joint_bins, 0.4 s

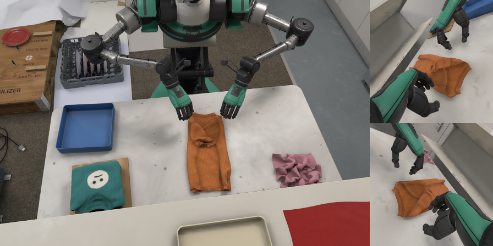R joints 94 52 -77 121 61 -65 39, 529 -66 91, 4 2 -100, 83 55 5, 38, tips 15 20 125, 21 73 125, 4 73 126, -12 74 121, -28 76 110. L joints 97 63 -81 122 68 -57 29, 530 123 85, 4 -3 -100, -82 58 -5, 38, tips 15 -20 124, 21 -74 125, 4 -74 125, -12 -74 122, -28 -76 109. Torso joints 123. Base. Camera 1217 -131 1093, -53 5 -85, 7 100 2

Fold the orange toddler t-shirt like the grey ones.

113 118 119 135 89 132 155 101 128 128 128 128 128 128 128 128 128 128 128 128 128 128 128 114 123 122 135 94 137 155 101 128 128 128 128 128 128 128 128 128 128 128 128 128 128 128 128 128 128 128
